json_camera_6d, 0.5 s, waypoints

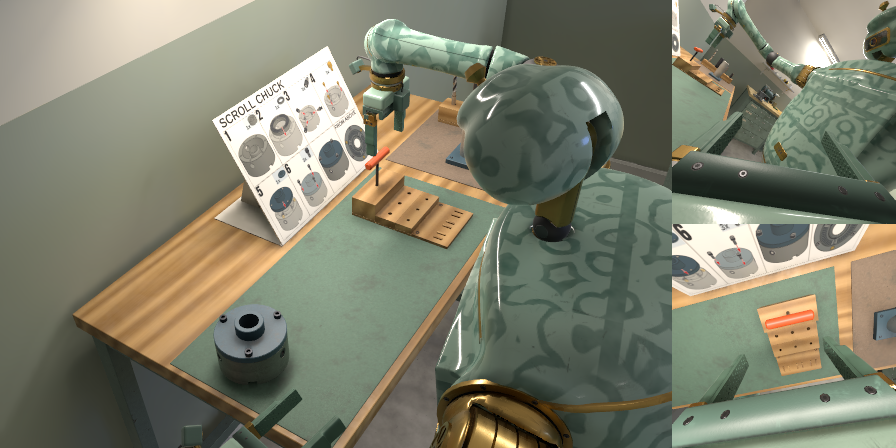R 104 -182 1368, 3 78 62, 55 -53 65, 104. L -32 248 856, 72 -59 37, 50 6 -87, 110. Base. Camera 897, -2 -79 -62
{"right": {"position": [0.104, -0.182, 1.368], "rotation": [-0.837, -0.323, 0.442, 0.547, -0.532, 0.646], "gripper": 0.104}, "left": {"position": [-0.032, 0.248, 0.856], "rotation": [-0.483, -0.808, -0.337, 0.496, 0.065, -0.866], "gripper": 0.110}, "base": [0.000, 0.000, 0.000]}

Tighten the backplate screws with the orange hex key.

{"right": {"position": [0.115, -0.185, 1.335], "rotation": [-0.836, -0.317, 0.447, 0.547, -0.530, 0.648], "gripper": 0.104}, "left": {"position": [-0.032, 0.248, 0.856], "rotation": [-0.483, -0.808, -0.337, 0.496, 0.064, -0.866], "gripper": 0.110}, "base": [0.000, 0.000, 0.000]}
